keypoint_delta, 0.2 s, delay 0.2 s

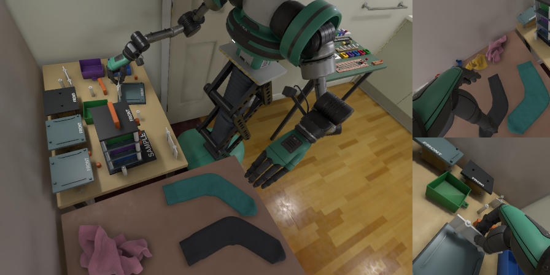R -286 718 789, -5 100 -2, -94 -6 -32, 0, tips 15 38 124, 23 52 125, 7 50 125, -10 43 56, -22 42 51. L 252 490 282, 0 100 0, 80 0 61, 96, tips 15 12 123, 21 -106 124, 4 -106 126, -13 -107 122, -28 -104 102. Base. Camera 1599, 15 80 58, 98 -18 0

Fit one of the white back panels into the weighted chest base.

R503503497493501506493500506t502517493i498492497m498490495r500499500l501500500 L500500500t500500500m500500500 B500500500
